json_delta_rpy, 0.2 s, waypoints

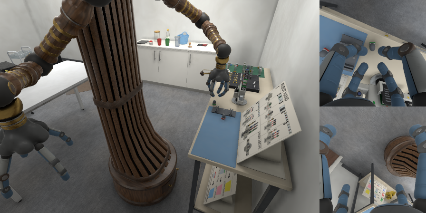R 50 -639 981, 0 0 -100, 0 100 0, 195, tips 0 -110 179, 109 0 179, 0 109 179, -109 0 179. L 485 261 877, 0 1 -100, -93 38 1, 41, tips 0 30 179, 30 0 179, 0 -30 179, -30 0 179. Base. Camera 581 -784 1448, -37 74 -56, 90 43 -3

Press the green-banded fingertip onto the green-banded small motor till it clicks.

{"right": {"position": {"x": 0.0, "y": -0.1, "z": -0.2}, "rotation": {"roll": 0.0, "pitch": 0.0, "yaw": -0.1}, "thumb": {"thumb_x": 0.0, "thumb_y": 0.1, "thumb_z": 0.0}, "index": {"index_x": -0.1, "index_y": 0.0, "index_z": 0.0}, "middle": {"middle_x": 0.0, "middle_y": -0.1, "middle_z": 0.0}, "ring": {"ring_x": 0.1, "ring_y": 0.0, "ring_z": 0.0}}, "left": {"position": {"x": -1.0, "y": 0.2, "z": -24.6}, "rotation": {"roll": -0.1, "pitch": 0.0, "yaw": -0.1}, "thumb": {"thumb_x": 0.0, "thumb_y": 0.1, "thumb_z": 0.0}, "index": {"index_x": 0.1, "index_y": 0.1, "index_z": 0.0}, "middle": {"middle_x": 0.0, "middle_y": 0.3, "middle_z": -0.1}, "ring": {"ring_x": 0.3, "ring_y": 0.0, "ring_z": -0.1}}, "base": {"forward": 0.2, "left": -0.1, "turn_left": 0.0}}
